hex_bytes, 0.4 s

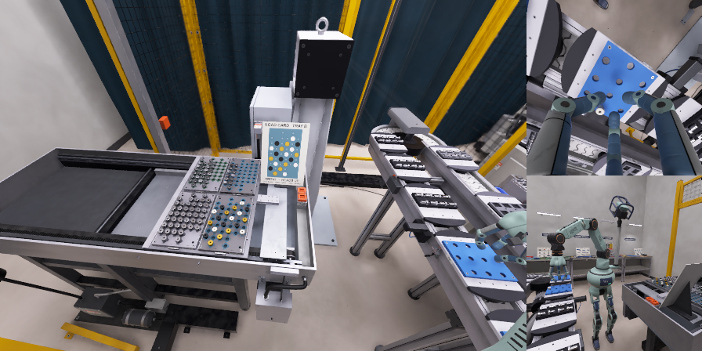R 676 537 278, -1 100 0, 5 0 100, 29, tips 0 -23 147, 19 11 147, -19 11 146. Base. Camera 626, 0 66 75, 100 0 0

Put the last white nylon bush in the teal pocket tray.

5847E68C780C7FD877CC7800800800800800800800800800800800800
